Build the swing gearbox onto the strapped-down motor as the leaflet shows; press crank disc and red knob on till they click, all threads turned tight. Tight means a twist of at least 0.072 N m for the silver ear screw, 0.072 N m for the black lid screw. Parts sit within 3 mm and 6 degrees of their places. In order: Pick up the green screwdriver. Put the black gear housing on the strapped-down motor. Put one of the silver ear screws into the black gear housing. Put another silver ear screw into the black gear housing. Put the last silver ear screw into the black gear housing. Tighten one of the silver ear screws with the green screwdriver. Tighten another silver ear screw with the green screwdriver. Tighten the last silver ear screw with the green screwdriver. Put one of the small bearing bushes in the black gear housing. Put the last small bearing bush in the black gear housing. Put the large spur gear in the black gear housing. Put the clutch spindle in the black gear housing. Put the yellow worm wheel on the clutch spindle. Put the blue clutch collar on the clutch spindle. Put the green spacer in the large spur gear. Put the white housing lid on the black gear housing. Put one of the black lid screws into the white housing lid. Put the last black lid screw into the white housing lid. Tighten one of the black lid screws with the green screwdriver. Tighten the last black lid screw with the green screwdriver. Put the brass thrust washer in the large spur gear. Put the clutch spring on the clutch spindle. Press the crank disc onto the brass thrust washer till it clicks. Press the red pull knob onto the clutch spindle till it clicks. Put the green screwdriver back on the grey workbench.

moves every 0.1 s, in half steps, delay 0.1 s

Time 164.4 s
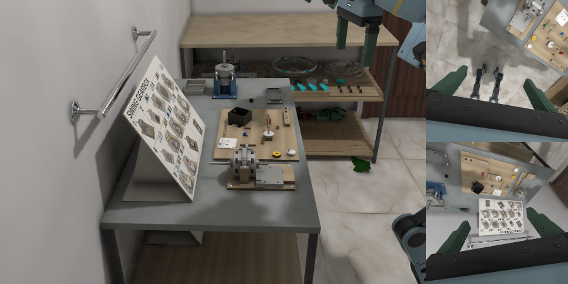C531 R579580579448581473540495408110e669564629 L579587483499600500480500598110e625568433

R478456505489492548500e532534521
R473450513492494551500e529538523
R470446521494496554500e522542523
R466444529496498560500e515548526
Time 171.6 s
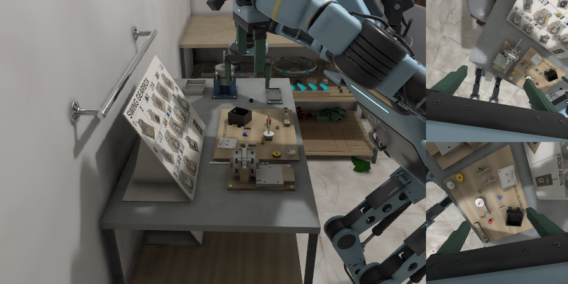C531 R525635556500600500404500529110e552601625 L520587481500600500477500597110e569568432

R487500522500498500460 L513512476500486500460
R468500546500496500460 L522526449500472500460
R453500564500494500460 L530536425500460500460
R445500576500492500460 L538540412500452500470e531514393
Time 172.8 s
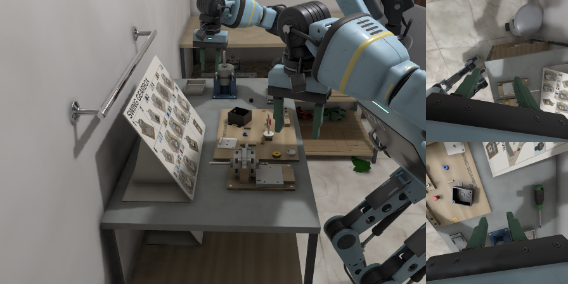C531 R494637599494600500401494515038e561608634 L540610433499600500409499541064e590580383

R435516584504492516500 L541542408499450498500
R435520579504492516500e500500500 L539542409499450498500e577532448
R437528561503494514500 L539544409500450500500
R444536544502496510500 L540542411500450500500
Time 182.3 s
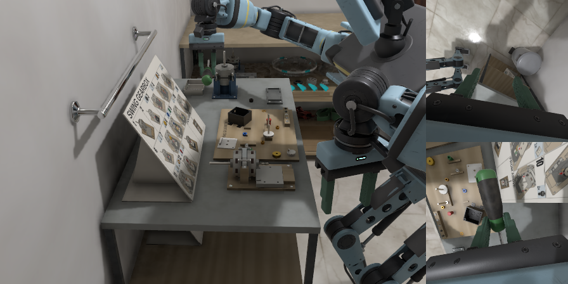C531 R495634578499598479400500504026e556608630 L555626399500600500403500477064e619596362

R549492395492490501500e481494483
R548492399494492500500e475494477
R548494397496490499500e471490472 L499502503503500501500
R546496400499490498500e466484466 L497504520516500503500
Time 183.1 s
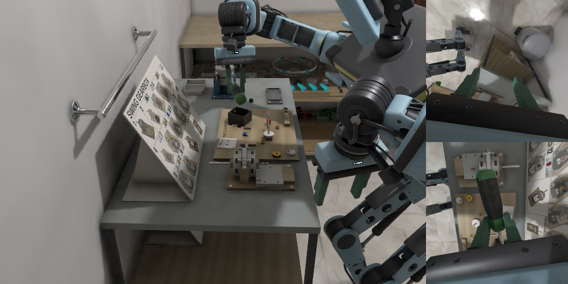C531 R516632534503597476401500490026e544603617 L553628409493596527403499477064e622599361

R545500403503492501500 L483506581563500515500
R547500402503490501500e460476419 L483506581566498516500
R549498401503490501500e465472415 L484504578566498516500
R547498402502490499500e470472413 L486502578566500516500
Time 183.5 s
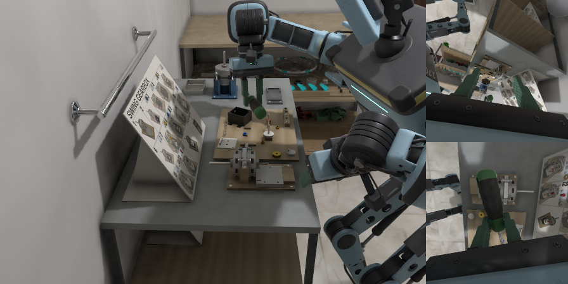C531 R526632513504598479401500483026e534599601 L550629427484573567403500477064e627607359

R543500403502492499500e475476407 L486500578566500516500
R536500412500494500500 L485498576566500516500
R527500428 L486496567561500516500
R516500451500498500500 L489498551546500511500e487538500
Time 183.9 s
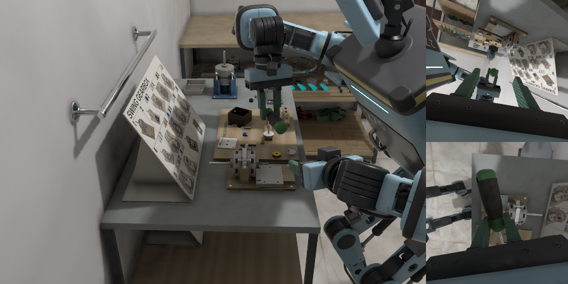C531 R535632493505598481403500478026e529594582 L547629443479532592403500478064e629614359

R507500472 L493500534530500506500e488546502
R504498482 L496500529521500505500e491554503
R505498483498500501500 L494498525521498505500e490560508
R505500483 L494498524521500505500e487562511
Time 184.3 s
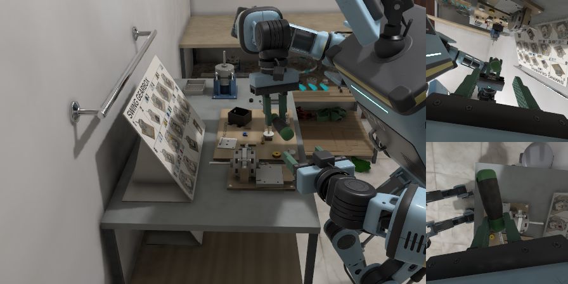C531 R537632487505598481403500477026e528593573 L545629450478510597403500478064e626624359

R503500486 L492500535516500503500e480558514
L488502560507500502500e460554519
L484502578e442546523
L482502583e436544528
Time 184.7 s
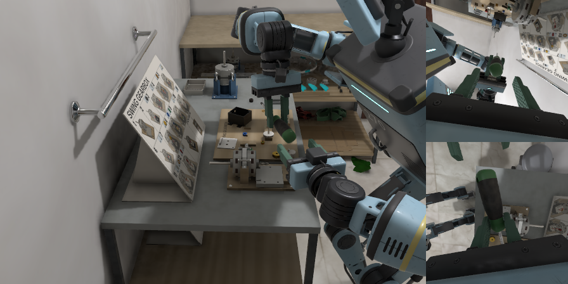C531 R538632484505598480403500477026e527592571 L543629458478500597403500478064e620636362

L481500575e439538531
L486500561e450524527
L490500542
L497500520
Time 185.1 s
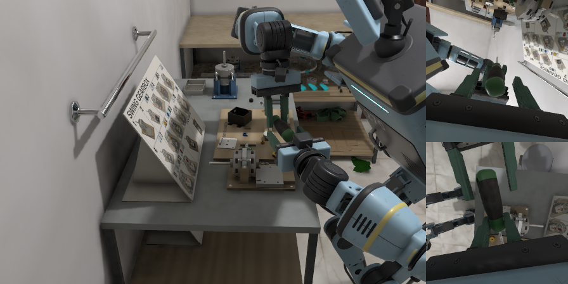C531 R537632484505598480403500477026e527592571 L539629475478500598402500478064e607644368

hold
hold
hold
R500500500 L498500507503496501500
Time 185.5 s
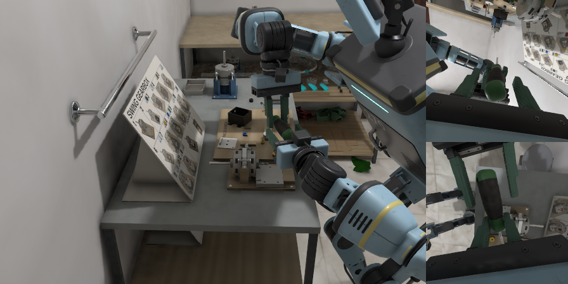C531 R537632484505598480403500477026e527592571 L539629477478500597403500478064e605644369

L498498511504494501460
L501500508504496501460
L501500502503498501460
L500500500500500500460
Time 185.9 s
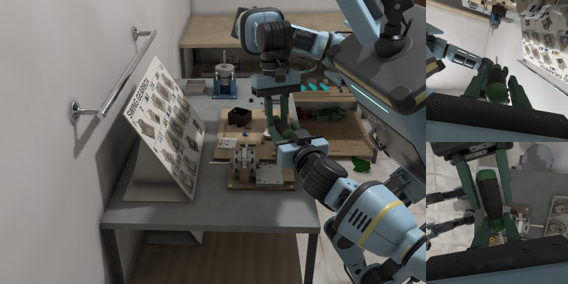C531 R537632484505598480403500477026e527592571 L539629478475498597403500475039e605645370

L500500500500500500466
hold
hold
hold
R500500500500500500526
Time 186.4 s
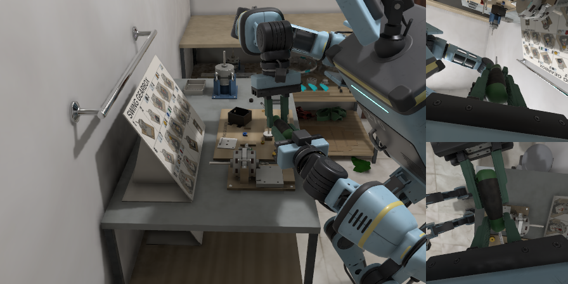C531 R537632484505598480403500477026e527592571 L539629478474497597403500474033e605645370

hold
hold
hold
R499486503
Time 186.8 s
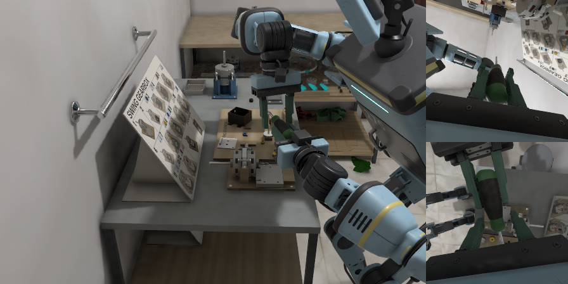C531 R537632484505598480403500477052e527592571 L539629478474498597403500474033e605645370

R498462507
R496444518500506500500
R495438534502516499500
R493458550503530497500 L501496497490502497500
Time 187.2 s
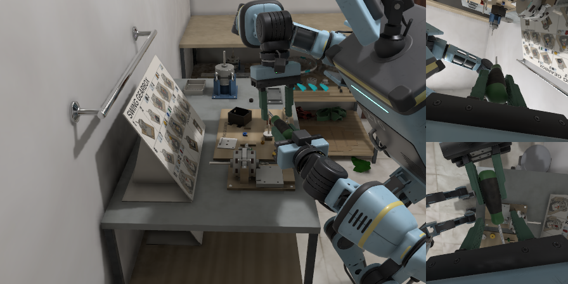C531 R537627485505598480403500478052e528589572 L539629478474498597403500474033e605645370

R492486558505548496500 L500492489475504494500
R490506565504560494500 L503486478459504492500
R492514567504562494500e519494563 L505482466447504489500
R491518569504562494500e523492564 L508478452438504488500
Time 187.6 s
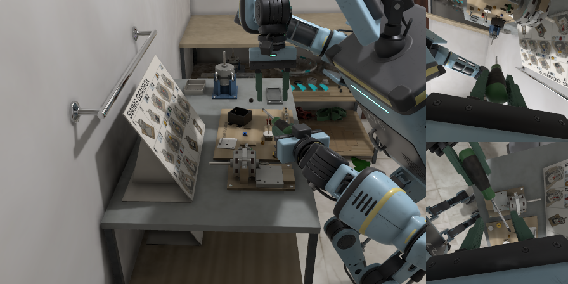C531 R535620496501598482400502506052e531586583 L539628477477511597403500477033e604633367

R491518569506562493500e523498562 L511476436436502489500
R492518571506564493500 L514472422435502492500
R492520571507564495500 L518474408435506492500
R492518571507562495500 L521474401440508492500
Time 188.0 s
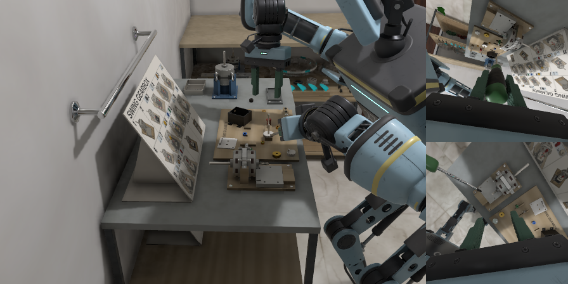C531 R533624514498599486417506556052e537586597 L542622463481559579402496480033e603612365

R490518572504564494500 L523472394444510493500
R492518571504564494500 L524474391447510494500
R492520571506564493500e532510552 L526476390450512493500
R492520571506564493500e533512550 L525478389457512492500
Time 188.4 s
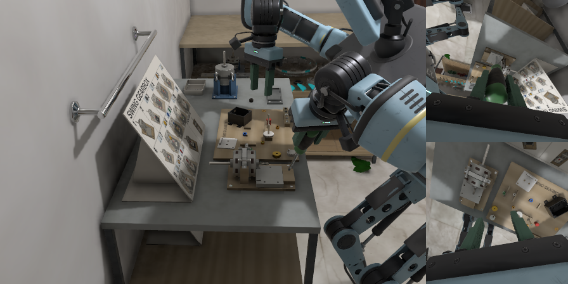C531 R531628529496599491453506588052e542589609 L546617440488587548401494487033e604602366

R492518571507564495500e535512549 L523478389459512494500
R494518570507564495500 L523480389461512493500
R494516570504562494500 L524480391463512492500e520484497
R493516562504556494500 L522482403468512493500e531472497
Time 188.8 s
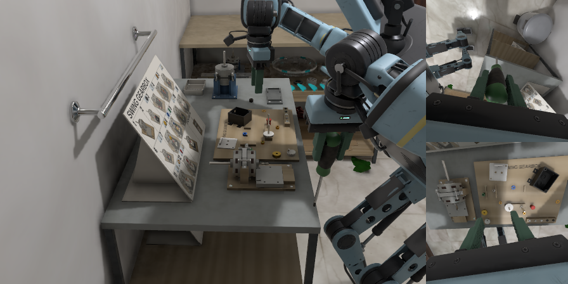C531 R530632545497600497499503600052e550592620 L552612416495598519400496496033e608597365

R494512549505544496500 L515486424475510494500e536460500
R496508531504528499500 L510492452483508495500e530464502
R498504513502512499500 L505498479e515484501
L500500494e504496501
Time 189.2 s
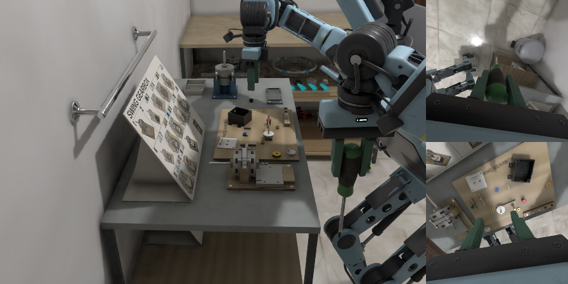C531 R529635555500600499532501595052e556595627 L555609400500600500400500503033e615590365

hold
hold
B499500496
B494501484
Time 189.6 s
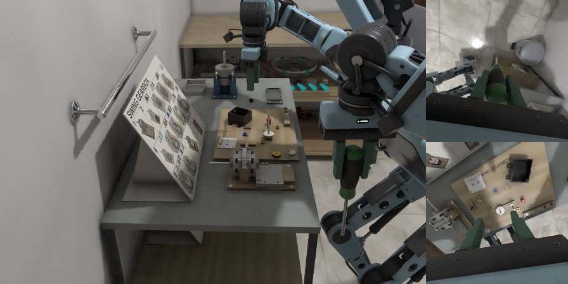C531 R529635556500600500533500594052e556595627 L555609399500600500400500503033e615590365

B488502466
B482503449
B479504441
B478505440
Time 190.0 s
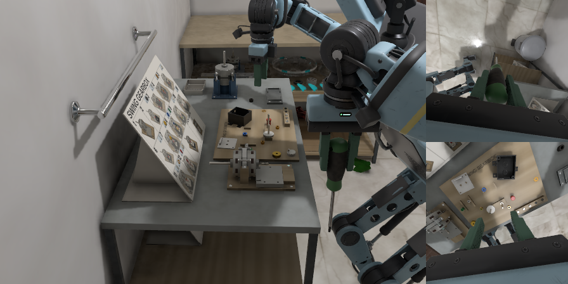C531 R538635566500600500542500591052e571595634 L550609407500600500401500512033e607590369

B481504448
B486503461
B493501478
hold
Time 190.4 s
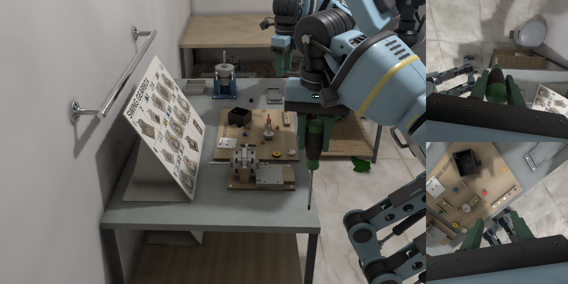C531 R556635580500600500554500584052e601596644 L545609422500600500404500527033e594590376

hold
hold
hold
hold
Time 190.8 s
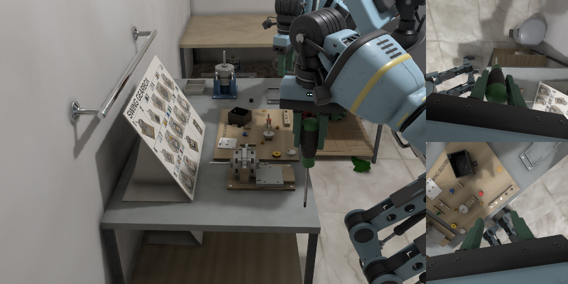C531 R558635583500600500556500583052e602595644 L543609424500600500404500529033e593590376

hold
R496502501500500500520
R481512501
R461524500
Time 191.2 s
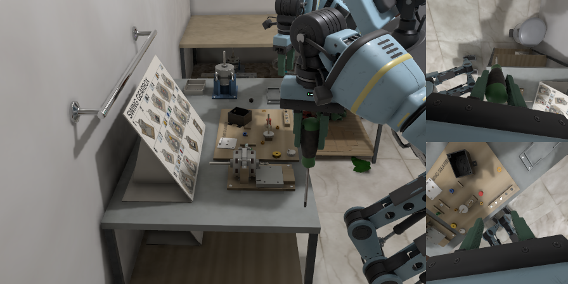C531 R558635583500600500556500583061e602596644 L543609424500600500404500529033e593590376

R440536501
R427542500
R422546501
R421548502e458506475
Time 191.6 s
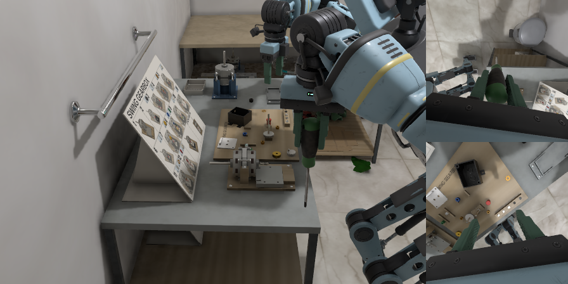C531 R546643583501600500556500583072e596597641 L543609424500600500404500529033e593590377

R419548503
R421546502
R428546502
R440542501
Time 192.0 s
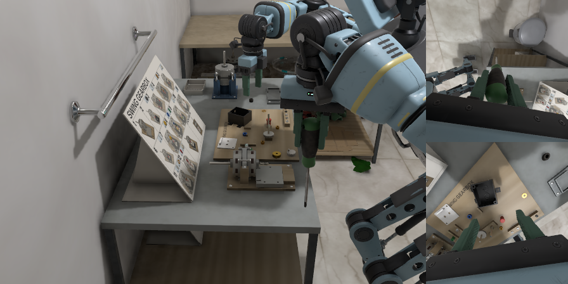C531 R529653583501600500556500583072e586599635 L543609424500600500404500529033e593590377

R461540500
R483534500
R496522501
hold
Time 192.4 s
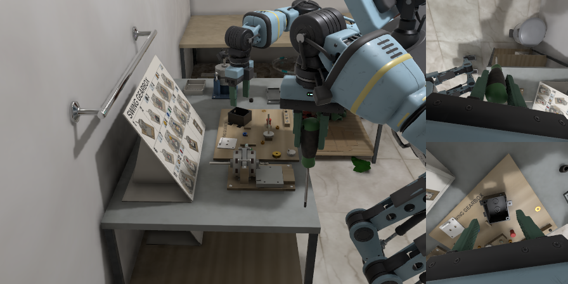C531 R520662584501600500556500583072e581603632 L543609424500600500404500529033e593590377

R500500500
hold
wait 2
R502520499500502500500
R502540499
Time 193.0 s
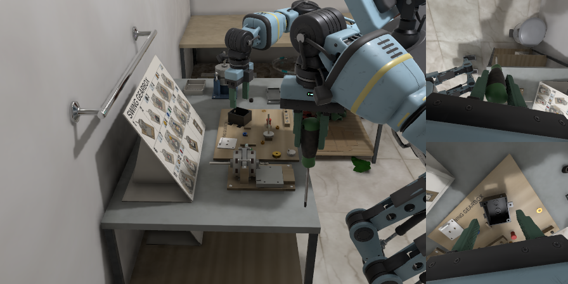C531 R520663584500600500556500583072e581603632 L543609424500600500404500529033e593590377

R501546502500502500500e499510498
R500538500
R502534499
R502532499
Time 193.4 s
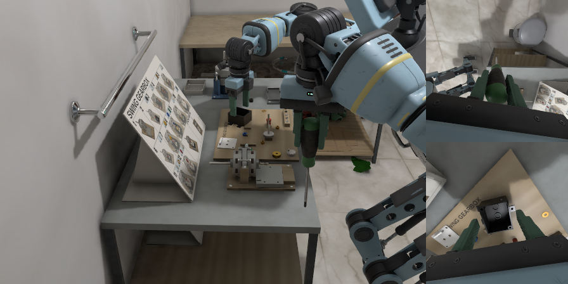C531 R520670584500600500557500582072e580606632 L543609424500600500404500529033e593590376

R498518501
R500506500
R500500500
R500500500500500500460
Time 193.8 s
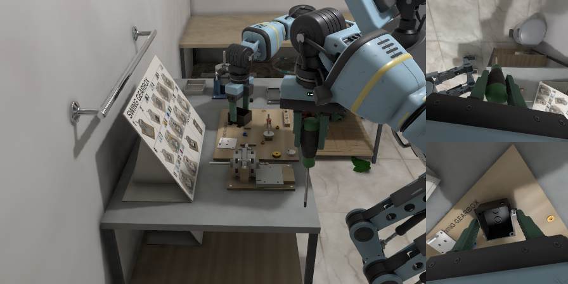C531 R520675584500600500557500582072e580608632 L543609424500600500404500529033e593590376

R500500500500500500460
R500500500500500500460
R500500500500500500460
R500500500500500500490
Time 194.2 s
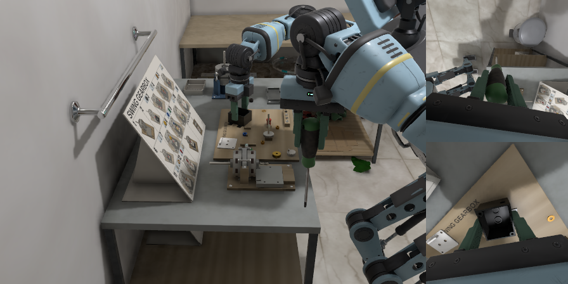C531 R520675583500600500557500582055e580608632 L543609424500600500404500529033e593590376

R500500500500500500490
R500500500500500500490
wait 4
R500474500
R500446500
R502418499
R504410495500498500500
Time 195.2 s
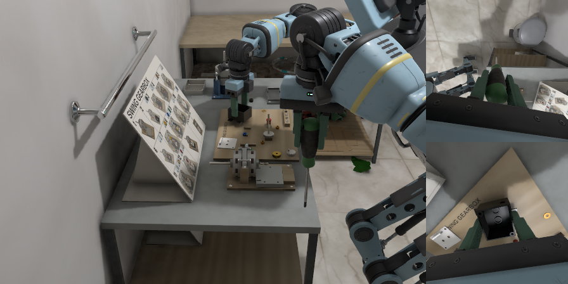C531 R520670583500600500557500582055e580606632 L543609424500600500404500529033e593590376

R513426466500492500500
R526454436500486500500e484472477
R534478415502482499500e477476470
R538492408500480500500e470486465
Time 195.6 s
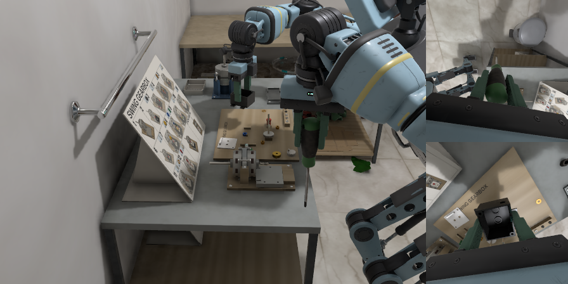C531 R523655576499600500553500585055e580599630 L543609424500600500404500529033e593590377

R538500405499480498500e468490461
R539504406499480498500e466488455
R537502406500480500500
R538500405500480500500
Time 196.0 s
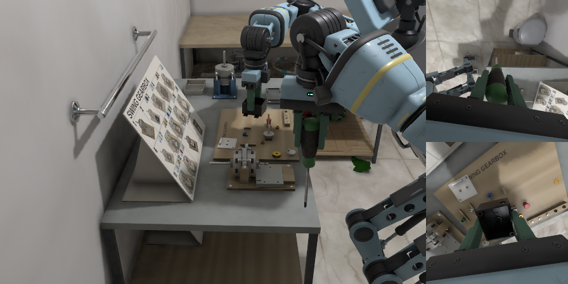C531 R530654559500600500541500591055e573596621 L543609424500600500404500529033e593590377

R539500406500480500500
R538500405500480500500
R538502405499480498500e468488430
R537500406497480500500
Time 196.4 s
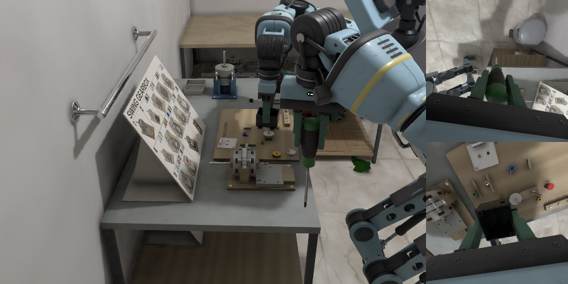C531 R540654535500600501525499597055e565594608 L543609424500600500404500529033e593590377

R536500412498480501500
R533506421500482500500
R521518446500488500500
R509524474
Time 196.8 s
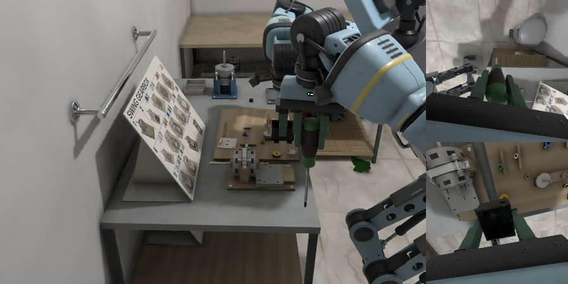C531 R547655516500600500511500599055e559593592 L543609424500600500404500529033e593590377

R503518490
hold
hold
hold
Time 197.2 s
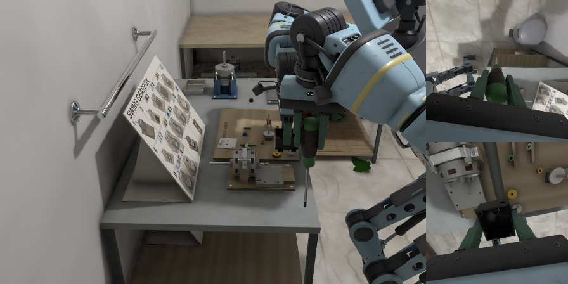C531 R549658512500600500509500600055e558594589 L543609424500600500404500529033e593590377

R494502475
R489506446
R486512424
R484520421
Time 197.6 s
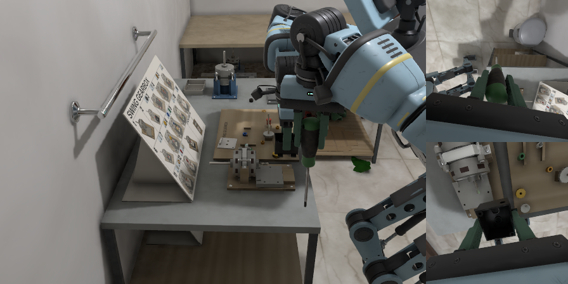C531 R548659507500600500509500600055e556595583 L543609424500600500404500529033e593590377

R487538446
R491552477
R494548495e495522493
R496532501e498510497
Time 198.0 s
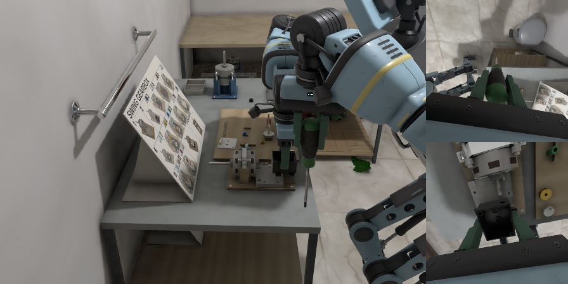C531 R545668495500600500509500600055e554600571 L543609424500600500404500529033e593590377

R498516501
hold
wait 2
R500502500
R500506500
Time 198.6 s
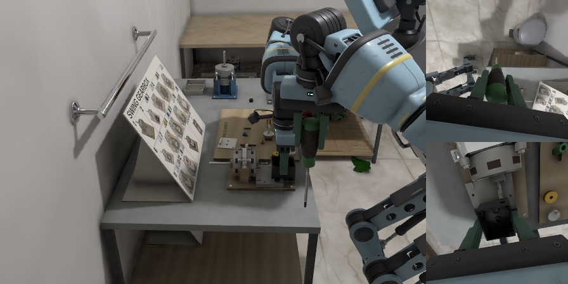C531 R544671495500600500509500600055e554602571 L543609424500600500404500529033e593590377

R500508500
R500510500
R500508500
R500500500
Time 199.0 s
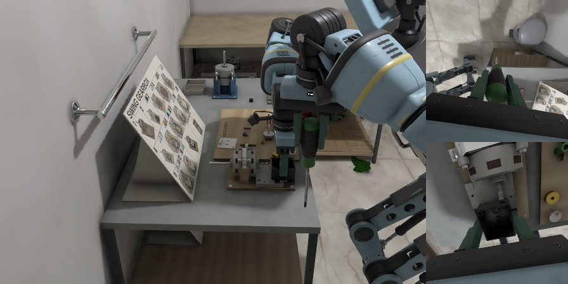C531 R544672495500600500508500600055e554602571 L543609424500600500404500529033e593590377

hold
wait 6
R497498500
R493498500
R491500501
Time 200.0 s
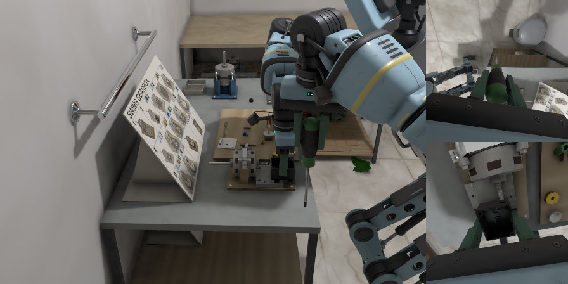C531 R544672495500600500508500600055e554602571 L543609424500600500404500529033e593590377

R491500501
R488500501
R488498501
R488500501
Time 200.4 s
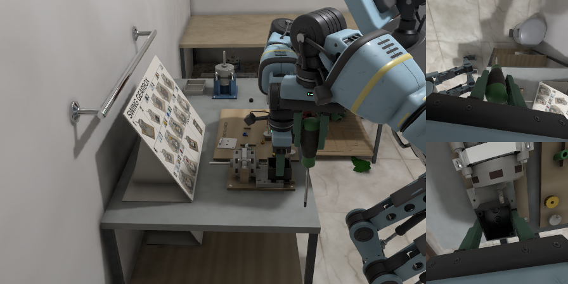C531 R542672495500600500509500600055e554603571 L543609424500600500404500529033e593590377

R488500501
R488500501
R491500501
R491500501
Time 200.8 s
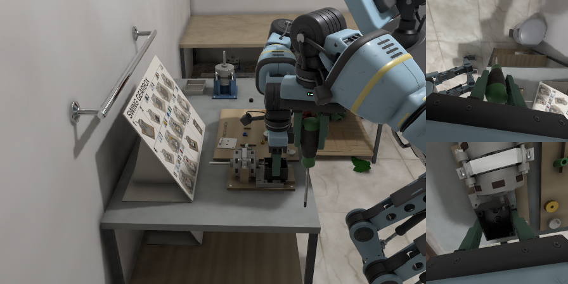C531 R539672496500600500509500600055e554603571 L543609424500600500404500529033e593590377

R488498501
R488498501
R490500500
R490500500500500500500
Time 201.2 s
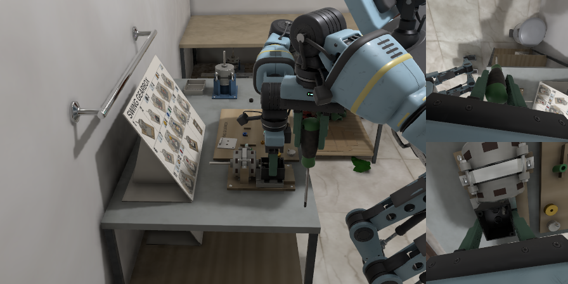C531 R537672496500600500509500600055e554604570 L543609424500600500404500529033e593590377

R486500500
R484500501
R498500501500500503500
hold
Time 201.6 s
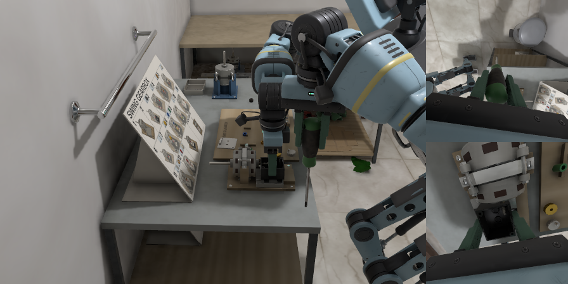C531 R537672496502600500510499600055e554604570 L544609424500600500404500529033e593590377

R498500501500498503500
R497500500
hold
hold
R500500500500498503500
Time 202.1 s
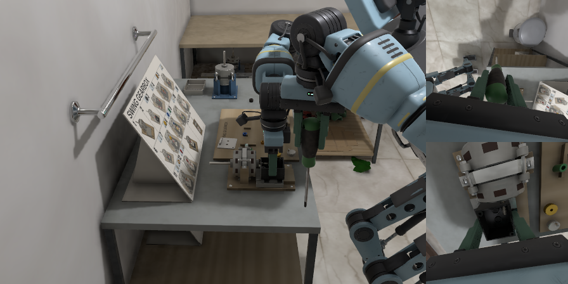C531 R537672496501600500509500600055e554604570 L543609424500600500404500529033e593590377

R502500499
hold
R502500499
hold
